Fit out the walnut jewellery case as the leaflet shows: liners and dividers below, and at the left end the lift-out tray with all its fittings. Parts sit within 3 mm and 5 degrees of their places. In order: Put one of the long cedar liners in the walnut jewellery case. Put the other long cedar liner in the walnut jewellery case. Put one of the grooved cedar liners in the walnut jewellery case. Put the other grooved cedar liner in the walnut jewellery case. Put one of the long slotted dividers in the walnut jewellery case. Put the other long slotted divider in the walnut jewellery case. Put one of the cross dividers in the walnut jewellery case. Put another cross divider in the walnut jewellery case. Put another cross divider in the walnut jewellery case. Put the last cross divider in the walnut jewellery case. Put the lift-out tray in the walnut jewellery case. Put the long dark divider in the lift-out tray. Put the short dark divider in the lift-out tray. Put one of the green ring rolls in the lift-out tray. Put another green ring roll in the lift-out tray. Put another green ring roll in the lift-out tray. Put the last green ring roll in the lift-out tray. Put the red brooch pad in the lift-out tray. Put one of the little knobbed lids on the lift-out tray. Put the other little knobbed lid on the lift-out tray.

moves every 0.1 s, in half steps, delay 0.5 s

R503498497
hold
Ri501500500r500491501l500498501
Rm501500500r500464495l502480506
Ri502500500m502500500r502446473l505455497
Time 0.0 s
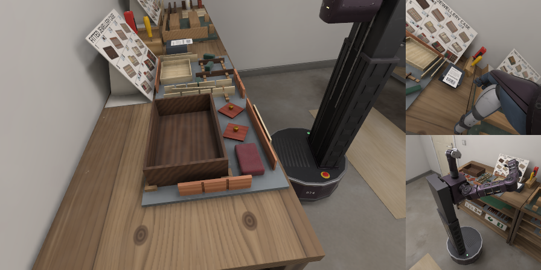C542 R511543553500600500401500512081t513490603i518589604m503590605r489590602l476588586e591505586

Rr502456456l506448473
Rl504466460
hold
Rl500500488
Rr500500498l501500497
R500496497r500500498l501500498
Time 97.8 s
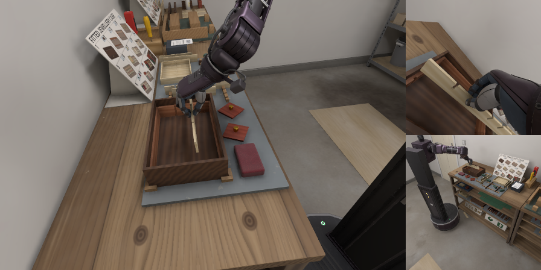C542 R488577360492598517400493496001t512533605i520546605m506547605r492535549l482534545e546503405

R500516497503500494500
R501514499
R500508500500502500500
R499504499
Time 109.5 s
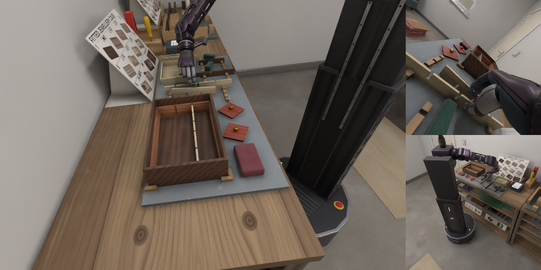C542 R483600441500598479503479402017t512525605i520555605m505555606r492533555l482533550e525517487

Rt500503499i499498500m500498499
Rt501508497i499498498m500497497r500500499l500500499
Rt501509496i499498498m500497497r500500497l500500498
R501496499506500500500t501510497i499496499m500495498
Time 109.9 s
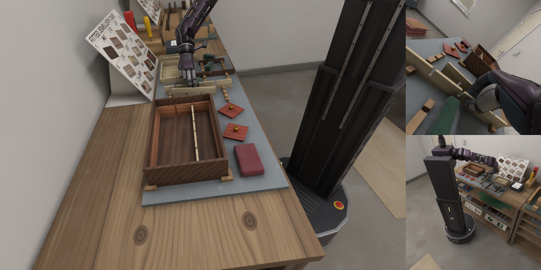C542 R483601441500598479503479402006t512530605i520549606m505548606r492533555l482533550e525518487

R502492496511500500500i499495499m500494498l501500498
R502490496517500501500t501508498r500500498l501500498
R502488496518500499500
R502488496518500499500t501509497r500500498l500500498
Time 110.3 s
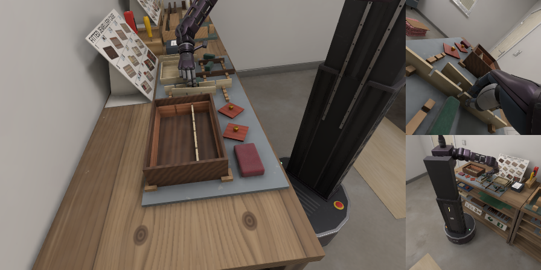C542 R483601441500598479503479402002t512531605i520546606m505546606r492533555l482533550e525518487

R502482496517500501500
R502464496513500502500
R501442499r499501499l500501499
R501418499
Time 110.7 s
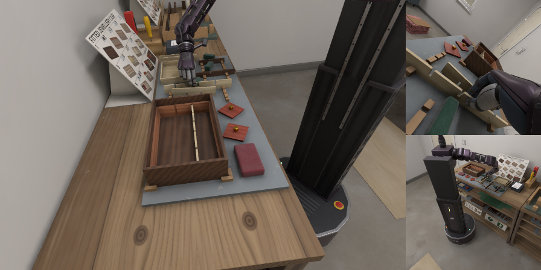C542 R483600441500599485503485401001t512532605i520545606m506546606r492533552l483533547e524515488

R503402500
R501392499
R501390499r500501499
R501394499
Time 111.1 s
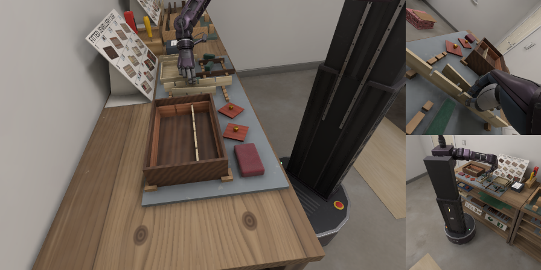C542 R483597440500600496503496400001t513532605i520545606m506546606r492533550l482533545e524511489

R501410499
R503446497
R502476496
hold
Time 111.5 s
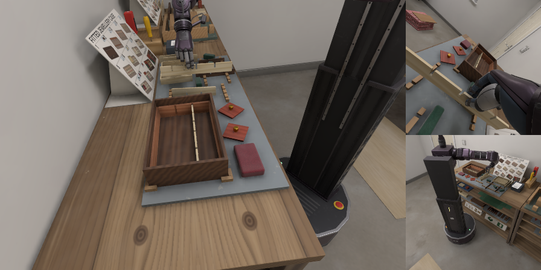C542 R483576441499600497503497400001t513532605i520545606m506546606r491534550l482534545e529499496

hold
hold
R501500499
hold
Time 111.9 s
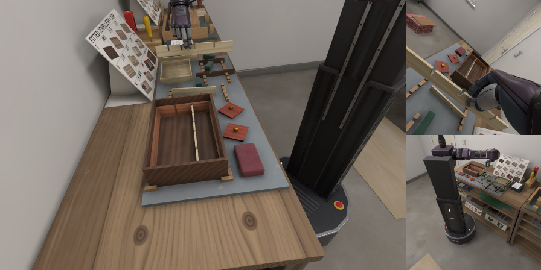C542 R483562441499600497503497400001t513532605i520545606m506545606r492535549l482534544e531495499

hold
hold
hold
hold
Re500498500
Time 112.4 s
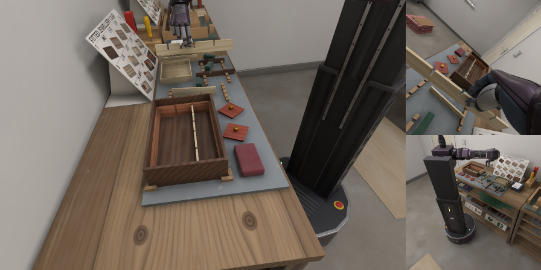C542 R483562441500600497503497400001t513532605i520545606m506545606r492535549l482534544e531495499

Re500498500
Re500498500
Re500500500
Re500500500
Re501500501
Rt501510497i499497499e501500501
Re501500501
Re500498500
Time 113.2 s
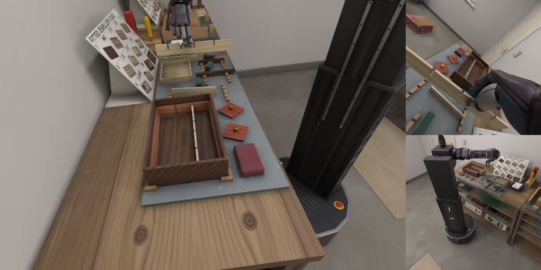C542 R483562441500600497503497400001t513532605i520545606m506545606r492535549l482534544e531494499

Re500498500
hold
R501500499
Re501500501
Re501496501
hold
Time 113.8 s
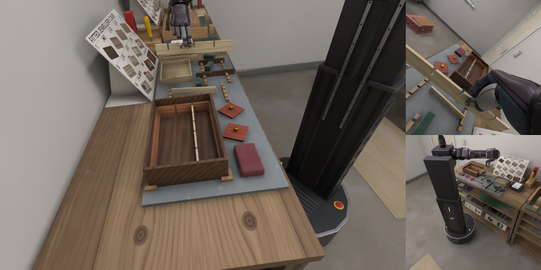C542 R483562441500600497503497400001t513532605i520546606m506546606r492535549l482534544e531494498

hold
R501500486500508500500
R497506467500520500500e497506497
R495510450500532500500e492512494
R491510443501536501500
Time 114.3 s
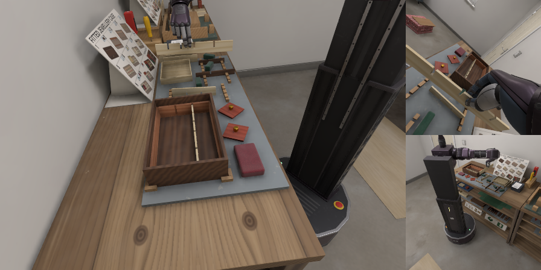C542 R483562441500600497503497400001t513532605i520546606m506546606r492535549l482534544e531494499

R492508442501536501500
R492510442501536501500
R492510442501538501500
R491510440500538500500
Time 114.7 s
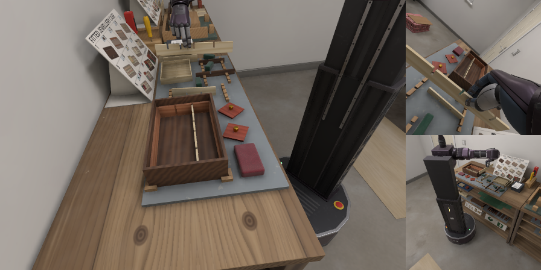C542 R483562439500600497497497400001t513532605i520546606m506546606r492535549l482534544e531494498

R491510440500538500500
R492510442501538501500
R494512443504540502500
R496520443506550503500
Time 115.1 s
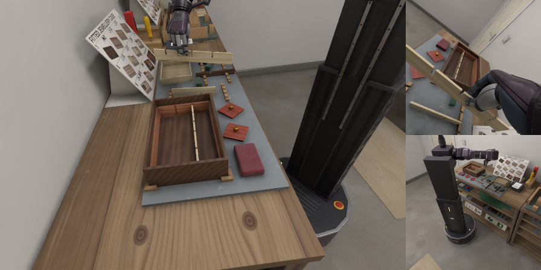C542 R481564428498600498474498404001t513532605i520546606m506545606r492535549l482534544e528498496

R489530461507570502500
R479538501509592495500
R487546507508590488500
R499536476506566489500
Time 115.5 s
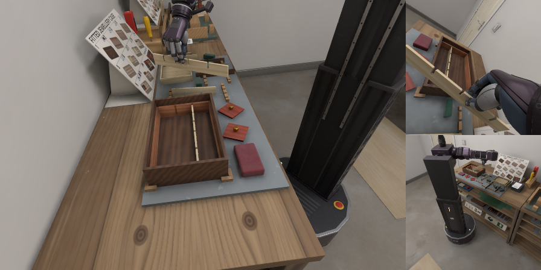C542 R478565417500600497455497411001t513532605i520546606m506545606r492535549l482534544e524502491

R495518445504544499500
R487510439503536503500
R490506452504530504500
R494502467
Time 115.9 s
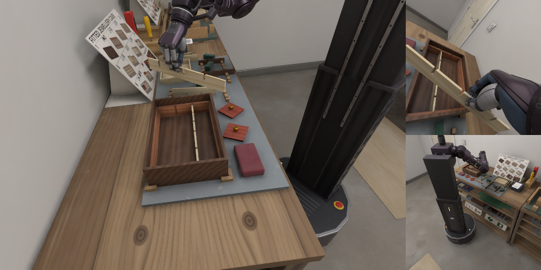C542 R476566402494600498441495420001t513532605i520546606m506545606r492535549l482534544e536545466

hold
hold
hold
hold
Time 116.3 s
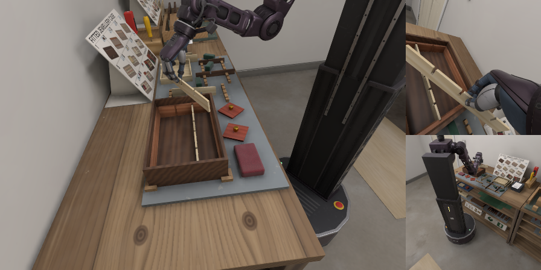C542 R476572396501600500417500444001t513532605i520546606m506545605r492535549l482534544e550550439

hold
hold
hold
hold
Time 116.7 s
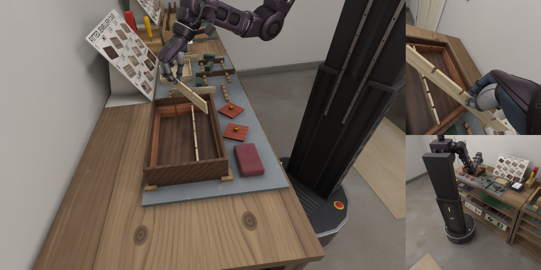C542 R475572396500600499417499444001t513532605i520546606m506545606r492535549l482534544e549550438

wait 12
R501498499500500500500
hold
hold
R502500520500484500500
R501500543500468500500
R499500569500450500500e471474604
R498498583500438500500e457452639
R498498595500430500500e451428652
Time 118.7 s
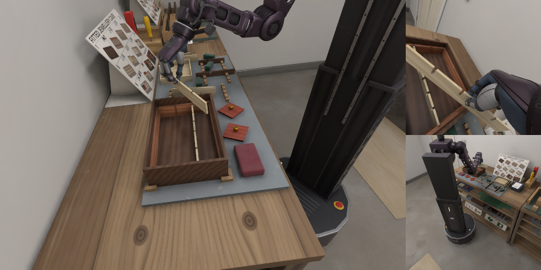C542 R475571395500600499417499444001t513532605i520546606m506545606r492535549l482534544e549550438

R501498600500424500500e451412638
R499498602500422500500e452404613
R499498602500422500500e452404583
R496498605500422500500e450408555
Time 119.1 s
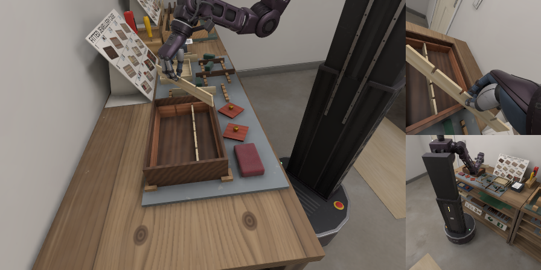C542 R475572402500600499429499430001t513532605i520546606m506545606r492535549l482534544e547548448

R496496599500426500500e451420526
R497496582500438500500e457436510
R501496562500450500500e460442504
R501498548500458500500e460438501
